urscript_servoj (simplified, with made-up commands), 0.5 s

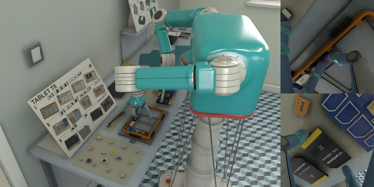R joints 66 54 -108 136 48 -67 -64, 232 -218 25, 0 0 -100, -98 17 0, 82, tips 0 -48 123, 96 0 109, 0 48 123, -97 0 108. L joints 84 13 -104 87 -96 59 -14, 363 -8 27, -1 0 -100, -29 -96 0, 10, tips 0 12 122, 76 0 122, 0 -12 122, -76 0 122. Torso joints 510. Base. Camera 195 958 837, 13 -81 -57, -99 -15 -1
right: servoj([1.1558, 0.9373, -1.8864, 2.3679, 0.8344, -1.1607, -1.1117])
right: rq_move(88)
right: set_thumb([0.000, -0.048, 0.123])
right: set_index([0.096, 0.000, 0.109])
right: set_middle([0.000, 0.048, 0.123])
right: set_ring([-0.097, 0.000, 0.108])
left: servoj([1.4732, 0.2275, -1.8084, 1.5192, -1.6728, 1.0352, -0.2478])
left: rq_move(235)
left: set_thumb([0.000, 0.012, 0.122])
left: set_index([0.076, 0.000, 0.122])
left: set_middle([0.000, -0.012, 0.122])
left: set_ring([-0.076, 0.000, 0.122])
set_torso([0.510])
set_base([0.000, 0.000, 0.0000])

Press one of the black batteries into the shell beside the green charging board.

right: servoj([1.1565, 0.9383, -1.8860, 2.3695, 0.8342, -1.1615, -1.1109])
right: rq_move(99)
right: set_thumb([0.000, -0.044, 0.123])
right: set_middle([0.000, 0.044, 0.123])
left: servoj([1.4789, 0.2324, -1.8056, 1.5299, -1.6703, 1.0416, -0.2427])
left: rq_move(255)
left: set_thumb([0.000, 0.006, 0.119])
left: set_index([0.075, 0.000, 0.122])
left: set_middle([0.000, -0.001, 0.117])
